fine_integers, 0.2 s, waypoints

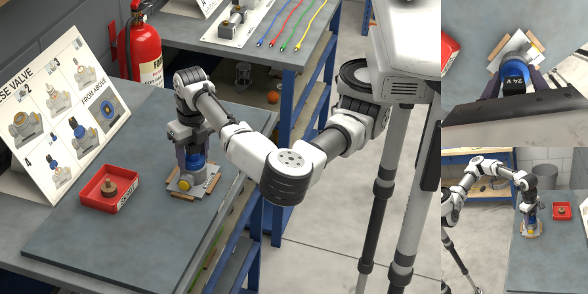R 638 15 969, 0 0 -100, -77 -64 0, 56. Base. Camera 480 1258 1997, 6 -78 -62, -100 -7 0
63817,1497,96909,28452,-13312,7,5618,0,0,0

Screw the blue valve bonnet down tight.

63800,1604,96914,24896,-19154,6,4416,2,5,3
